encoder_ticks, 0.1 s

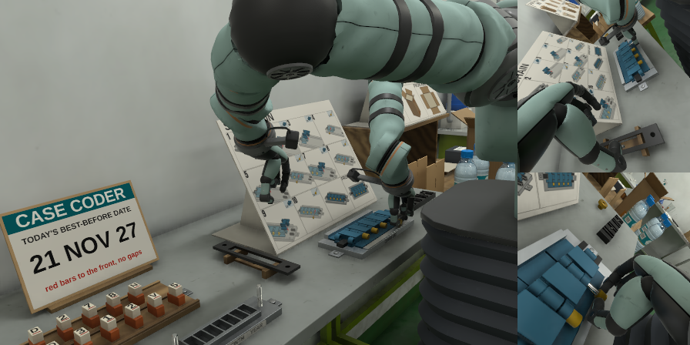R joints 97 9 -115 106 -116 100 -6, 276 -57 15, 3 0 -100, -2 -100 0, 3, tips 15 26 90, 16 46 92, 6 38 53. L joints 44 97 -55 126 124 -46 -29, 351 272 152, 0 -1 -100, -34 94 -1, 33, tips 13 -8 92, 13 -71 92, 5 -37 62. Torso joints 311. Base. Camera -141 850 395, 66 -71 -25, -74 -67 -5
3151,2148,742,3251,725,3184,1982,3,15,26,90,16,46,92,6,38,53,2546,3148,1419,3487,3461,1524,1714,33,13,-8,92,13,-71,92,5,-37,62,311,0,0,2048

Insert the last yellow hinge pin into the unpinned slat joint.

3152,2148,742,3250,725,3183,1982,0,15,32,88,17,40,88,6,37,53,2546,3148,1419,3487,3461,1524,1714,34,13,-8,93,13,-71,92,5,-37,62,311,0,0,2048
